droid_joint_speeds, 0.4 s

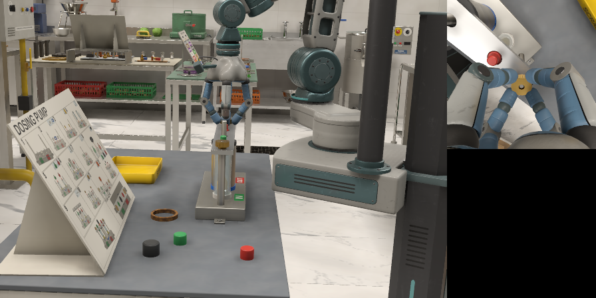R joints 41 -85 -14 137 1 57 106, 351 52 180, 0 -1 -100, 48 -88 1, 24, tips 0 -21 157, 21 0 157, 0 22 158, -21 0 158. Torso joints 593. Base. Camera -407 1343 463, 49 -84 -24, -86 -51 3

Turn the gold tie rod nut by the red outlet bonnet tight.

[-0.10, 0.10, -0.06, 0.06, 0.00, 0.01, 2.02, 0.94, 0.000, 0.000, 0.000, 0.000, 0.000, 0.000, 0.000, 0.000, 0.000, 0.000, 0.000, 0.000, 0.000, 0.000, 0.000, 0.000]
